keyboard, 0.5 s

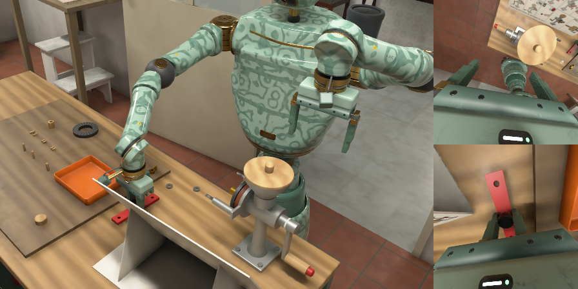R -196 862 906, -1 100 0, -75 0 67, 28. L 242 499 758, 0 100 0, -85 0 52, 110. Base. Camera 879, 3 57 82, 100 -4 0

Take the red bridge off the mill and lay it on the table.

R> r2 z10
